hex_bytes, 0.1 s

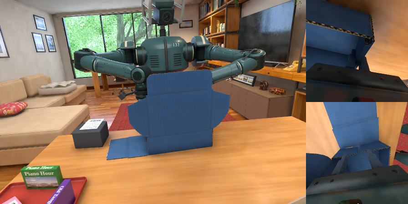R -47 292 641, 0 100 -2, -13 2 99, 58. L 190 335 675, 4 89 -45, 99 2 13, 11. Base. Camera 377, -2 29 96, 100 7 0

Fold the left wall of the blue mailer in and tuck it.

80680080080080080077881480582A7F67FF805EC8800800800
